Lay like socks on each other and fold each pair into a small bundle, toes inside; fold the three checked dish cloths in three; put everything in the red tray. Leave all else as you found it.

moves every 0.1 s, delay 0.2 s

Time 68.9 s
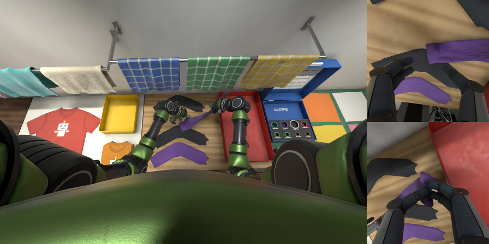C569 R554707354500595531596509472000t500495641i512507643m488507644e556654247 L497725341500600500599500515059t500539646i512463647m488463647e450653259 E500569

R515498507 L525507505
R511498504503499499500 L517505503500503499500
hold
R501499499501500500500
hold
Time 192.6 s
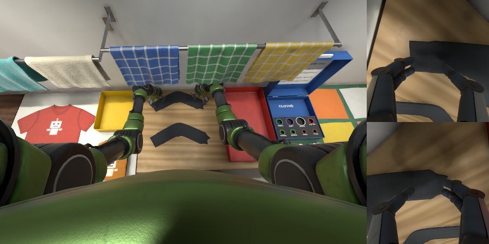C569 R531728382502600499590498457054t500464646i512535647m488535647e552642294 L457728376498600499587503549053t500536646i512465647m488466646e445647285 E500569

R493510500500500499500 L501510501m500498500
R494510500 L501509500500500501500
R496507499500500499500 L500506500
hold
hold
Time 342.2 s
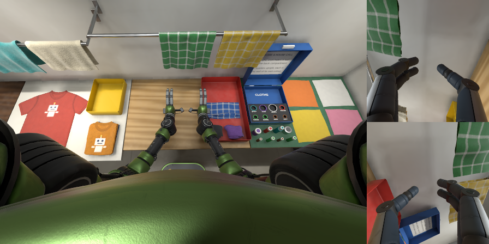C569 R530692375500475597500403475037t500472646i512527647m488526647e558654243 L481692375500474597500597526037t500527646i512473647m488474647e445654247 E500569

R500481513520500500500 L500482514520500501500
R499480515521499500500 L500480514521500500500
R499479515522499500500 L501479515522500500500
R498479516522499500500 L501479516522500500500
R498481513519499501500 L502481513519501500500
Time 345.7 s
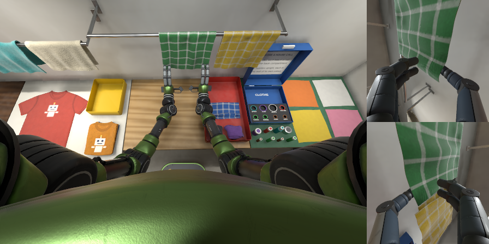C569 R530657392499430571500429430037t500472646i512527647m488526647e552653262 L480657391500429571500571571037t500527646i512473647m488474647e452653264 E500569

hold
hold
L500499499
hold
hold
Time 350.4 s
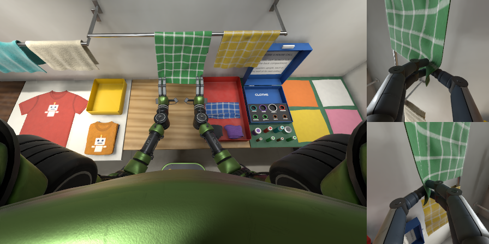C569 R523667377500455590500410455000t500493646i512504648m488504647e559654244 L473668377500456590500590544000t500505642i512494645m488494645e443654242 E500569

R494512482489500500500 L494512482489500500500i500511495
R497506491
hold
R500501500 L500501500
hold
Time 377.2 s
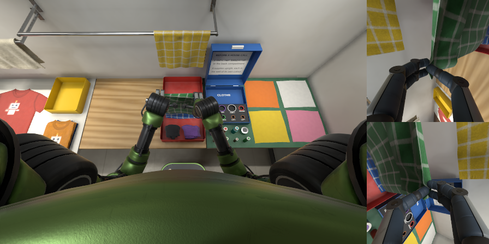C569 R518672353493552585512416553000t500494642i512507644m488507644e560654241 L471665353492552585489584447000t500506642i512495645m488495644e443654243 E500569

R503515496497500500500 L503515497497500500500
R505522496496500500500 L505522497495500500500
R507523496495500500500 L507523497495500500500
R507523496495499501500 L508523497495500500500
R507523497495499501500 L507523498495501500500
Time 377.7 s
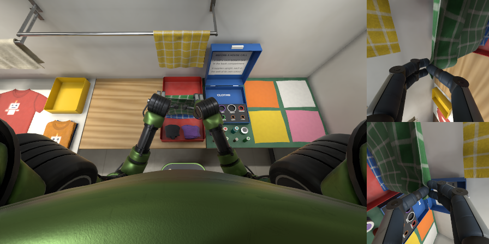C569 R519676353493555583512417555000t500494642i512507644m488507644e560654240 L473669353492555583489583445000t500506642i512495645m488495644e443654243 E500569

R505521502495499500500 L504521502495500500500
R502519508496500500500 L502519508496500500500
R500517513496500500500 L500517513496499500500
R500518515496500500500 L500517516496500500500
R500517517 L500517517496500500500
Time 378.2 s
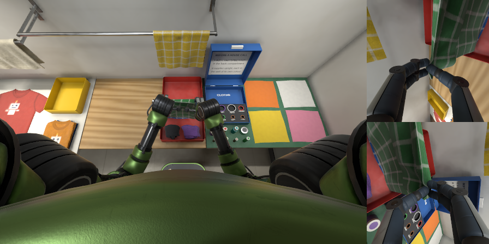C569 R521686353492561579512422561000t500494642i512507644m488507644e559654241 L475679354492561579488578439000t500506642i512495645m488495644e444654246 E500569

R501518518498499500500 L500518518
R501517518498499500500 L500518518
R500518518 L500517518499500500500
R500517519 L499517518
R500518519499500500500 L499517519
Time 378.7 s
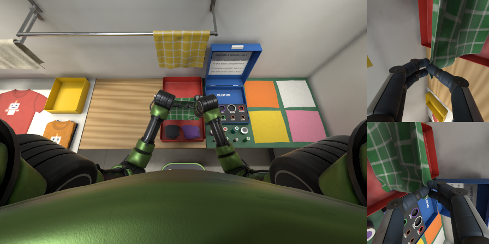C569 R522694360491564576511425565000t500494642i512507644m488507644e556654248 L475687361492564576489575435000t500506642i512495645m488495644e447654252 E500569

R501518519 L500518519499500500500
R500518519499500500500 L500518519
R500518519499500500500 L500518519499499500500
R500516518499500500500 L500517518499499500500
R501511512 L500511512499500500500
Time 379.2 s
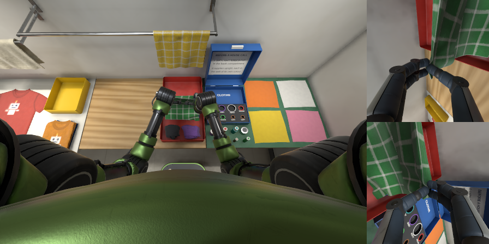C569 R522702369491565575511426566000t500494642i512507644m488507644e554654256 L475695370492565575489574434000t500506642i512495645m488495644e450653259 E500569

hold
hold
hold
hold
hold
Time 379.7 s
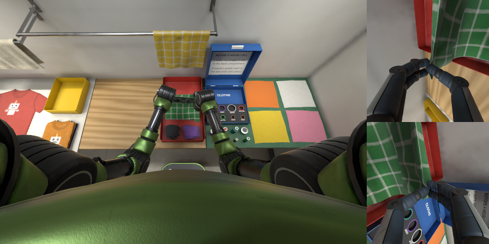C569 R522707374491566575511426567000t500494642i512507644m488507644e552653261 L475700374491566574489574433000t500506642i512495645m488495644e452653263 E500569

hold
hold
hold
hold
hold
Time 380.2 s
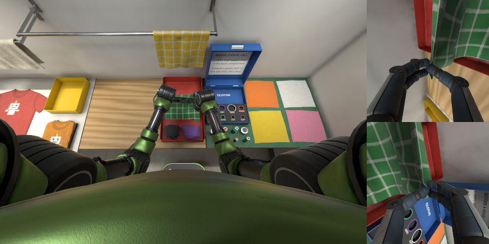C569 R522707374491566575511426567000t500494642i512507644m488507644e552653261 L475700375491566574489574433000t500506642i512495645m488495644e452653264 E500569

hold
hold
hold
hold
hold
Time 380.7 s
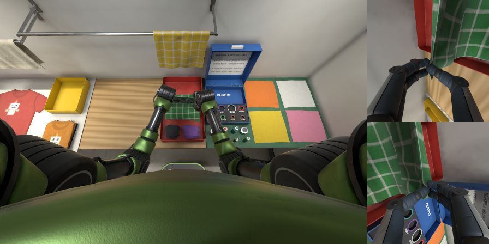C569 R522707374491566575511426567000t500494642i512507644m488507644e552653261 L475700375491566574489574433000t500506642i512495645m488495644e452653264 E500569

R499499506 L499499506
R499499512 L499499513501500500500
R499499518501500500500 L499499518
R499499519 L499500519501500500500
R499499519 L499499519501500500500
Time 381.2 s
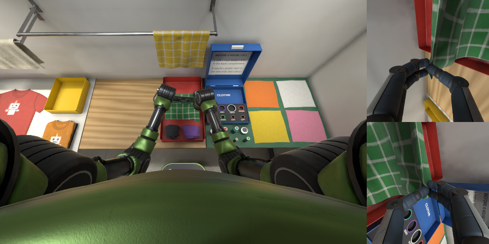C569 R521707376491566575511426567000t500494642i512507644m488507644e552653263 L475700377491566575489574433000t500506642i512495645m488495644e452652266 E500569

R499499518501500499500 L499499519502500500500
R499498518 L498499518
R499499518502500500500 L498498518
R499498519 L498498518501500500500
R500499517 L499498518
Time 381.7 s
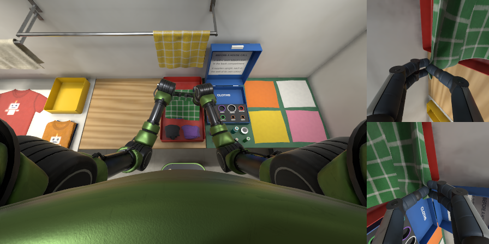C569 R521707384492565575511425566000t500494642i512507644m488507644e550651270 L475700385491565576489575435000t500506642i512495645m488495644e454651272 E500569

R500498512 L500499512501500500500
R500499505
hold
hold
hold
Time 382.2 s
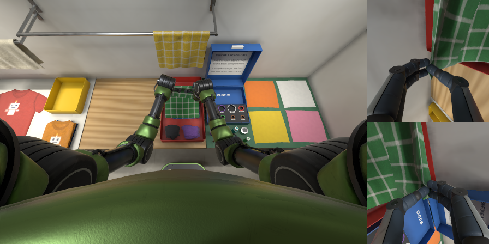C569 R521706391491564576511425565000t500494642i512507644m488507644e549649276 L474700392491564576489576435000t500506642i512495645m488495644e455649277 E500569

hold
hold
hold
hold
hold
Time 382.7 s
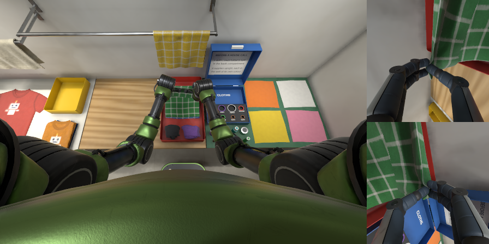C569 R521706391491564576511425565000t500494642i512507644m488507644e549649276 L474700392491564577489576436000t500506642i512495645m488495644e455649278 E500569

hold
R501500505502501499500 L499501504501501500500
R501502510503501499500 L499503509502501500500
R502508511502501499500 L500509510501501499500
R502513507500500498500 L501515507500500498500
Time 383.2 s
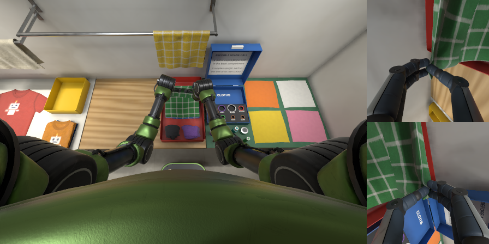C569 R521706391491564577511424564000t500494642i512507644m488507644e549649276 L474700392492564577489576436000t500506642i512495645m488495644e455649278 E500569

R503516503499500498500 L502519502499500498500
R503516500498500497500 L502521500498499498500
R503517499 L502520499498500498500
R503516500498500497500 L502520500498500497500
R503516500498500498500 L502520500498500497500
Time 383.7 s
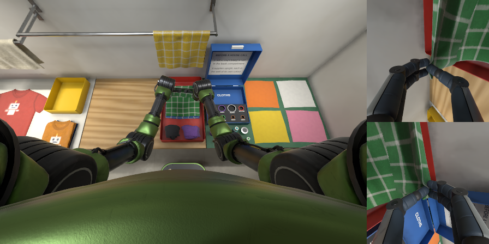C569 R522712395494564577510424564000t500494642i512507644m488507644e548648280 L475706395493564577490576436000t500506642i512495645m488495644e456648281 E500569

R503515499498500497500 L502520499498500497500
R503515498498500498500 L501519498498500498500
R503514498498500497500 L502518498498500498500
R503513498498500498500 L502517498498500498500
R502513498498500498500 L502517498499500498500
